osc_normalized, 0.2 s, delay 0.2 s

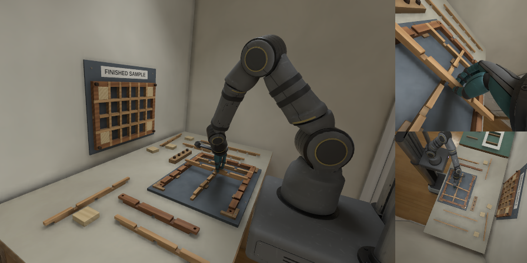R 370 -203 859, 0 0 -100, -10 -100 0, 7, tips 13 30 104, 19 49 105, 6 49 105. Base. Camera 154 546 1236, 39 -88 -27, -90 -43 9

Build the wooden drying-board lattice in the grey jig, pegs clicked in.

[0.001, -0.004, -0.055, -0.024, 0.050, 0.008, 1.00, 0.000, 0.000, 0.000, 0.000, 0.000, 0.000, 0.000, 0.000, 0.000, 0.000, 0.000, 0.000]
